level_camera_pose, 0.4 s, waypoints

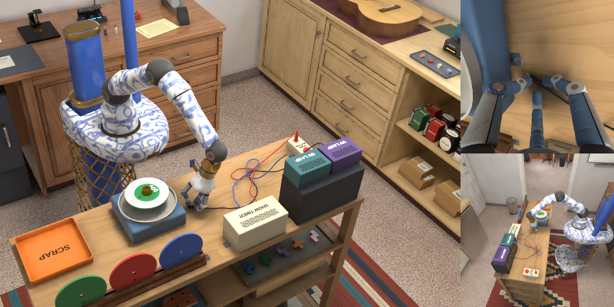R -66 1359 1330, -29 96 -1, 96 29 2, 21, tips 0 -18 147, 16 9 147, -16 9 146. Base. Camera 1385, 3 64 76, 100 -5 0
R483840582471596499596529502021t500500500i500500500m500500500 B500500500

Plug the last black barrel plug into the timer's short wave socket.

R483842582470595499595530502020m501501501
